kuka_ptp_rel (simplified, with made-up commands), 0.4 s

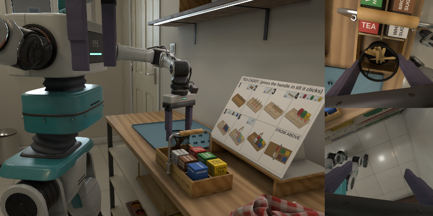R joints 164 75 -124 117 124 -115 45, 288 -359 416, 0 0 -100, 0 -100 0, 128. L joints 83 39 -95 111 82 -83 29, 412 144 117, 0 0 -100, -69 -73 0, 89. Torso joints 400. Base. Camera 454 -798 432, -11 97 -21, 99 11 1

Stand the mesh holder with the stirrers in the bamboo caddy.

L: PTP_REL {A1 -2.34, A2 -0.49, A3 -1.38, A4 -1.16, A5 -2.61, A6 2.11, A7 -0.12}
L: GRIP(85.9)
